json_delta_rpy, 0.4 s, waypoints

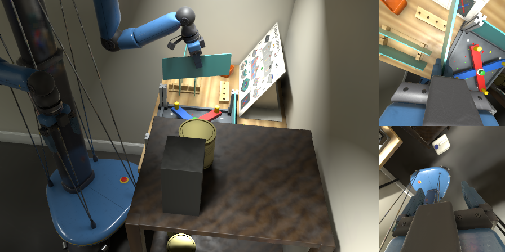R 233 -216 188, 14 0 -99, 0 -100 0, 94. L 386 390 224, 19 18 -96, 68 -74 0, 8. Base. Camera 1025 -688 1043, -39 62 -69, 84 55 2

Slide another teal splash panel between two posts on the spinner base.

{"right": {"position": {"x": 0.1, "y": 0.0, "z": 0.2}}, "left": {"position": {"x": 33.0, "y": -38.3, "z": -2.1}, "rotation": {"roll": -0.3, "pitch": -0.1, "yaw": -14.2}, "grip": 0.00}}
